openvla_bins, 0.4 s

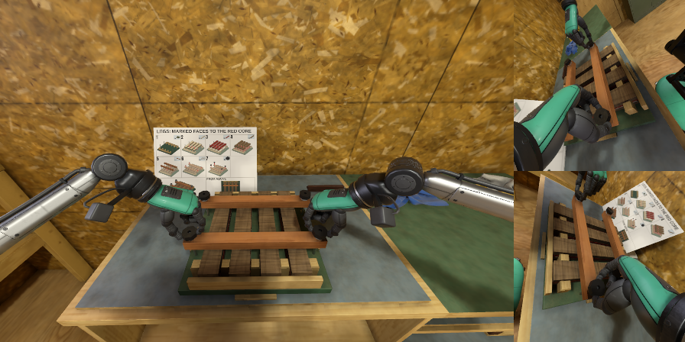R 161 152 436, 1 86 51, -82 -28 49, 16, tips 9 25 123, 18 69 124, 6 43 70, -9 40 63, -21 40 56. L -171 154 432, -1 85 52, -98 10 -18, 16, tips 21 -25 124, 16 -69 124, 6 -43 70, -10 -40 62, -21 -40 56. Base. Head 0 26. Camera 869, 0 -85 -52

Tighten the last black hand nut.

129 127 128 129 217 182 0 131 133 126 128 126 127 128 128 125 128 128 126 128 129 125 128 128 128 128 233 193 1 126 125 127 128 131 127 128 128 125 128 128 126 128 127 127 128 128 128 128 128
